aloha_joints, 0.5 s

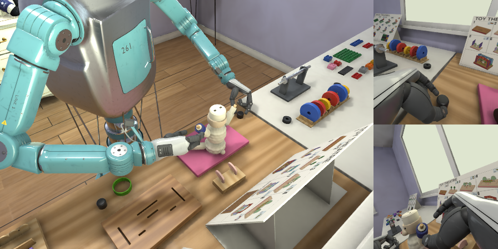R joints -11 45 -13 116 127 -17 -28, 410 -165 912, 19 92 -35, 95 -8 29, 27, tips 15 17 124, 15 76 125, 6 43 74. L joints 20 44 -48 95 17 -18 88, 492 170 761, 19 -71 -68, -97 -26 0, 16, tips 15 -25 124, 16 -69 125, 6 -43 72. Torso joints 306. Base. Camera 612 -671 1460, -29 67 -68, 92 38 -2
[0.350, 0.775, -0.829, 1.660, 0.295, -0.309, 1.544, 0.16, 0.015, -0.025, 0.124, 0.016, -0.069, 0.125, 0.006, -0.043, 0.072, -0.185, 0.784, -0.220, 2.022, 2.209, -0.290, -0.493, 0.29, 0.015, 0.017, 0.124, 0.015, 0.076, 0.125, 0.006, 0.043, 0.074, 0.306, 0.000, 0.000, 0.000]

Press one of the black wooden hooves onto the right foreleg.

[0.349, 0.744, -0.827, 1.636, 0.279, -0.309, 1.537, 0.15, 0.015, -0.025, 0.124, 0.015, -0.065, 0.125, 0.006, -0.043, 0.075, -0.185, 0.784, -0.220, 2.022, 2.210, -0.290, -0.493, 0.28, 0.015, 0.017, 0.124, 0.015, 0.076, 0.125, 0.006, 0.043, 0.073, 0.306, 0.000, 0.000, 0.000]
